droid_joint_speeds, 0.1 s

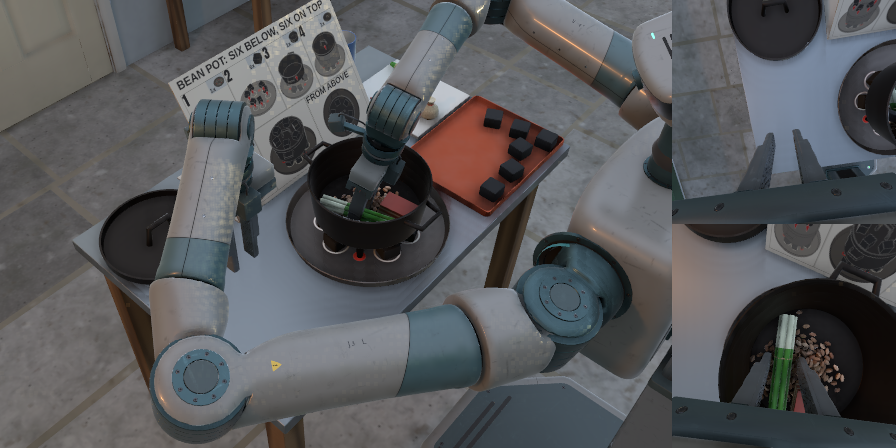R joints 102 6 -98 111 -94 79 -89, 502 92 77, 20 5 -98, 26 -97 0, 42. L joints 102 63 -83 114 103 -104 53, 514 364 184, 1 0 -100, -1 -100 0, 29. Torso joints 570. Base. Camera -74 797 1040, 45 -50 -74, -74 -67 0

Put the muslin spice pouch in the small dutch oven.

[0.18, 0.03, 0.18, -0.04, 0.25, 0.12, -0.09, 0.67, 0.00, 0.00, 0.00, 0.00, 0.00, 0.00, 0.00, 0.77, 0.000, 0.000, 0.000, 0.00]
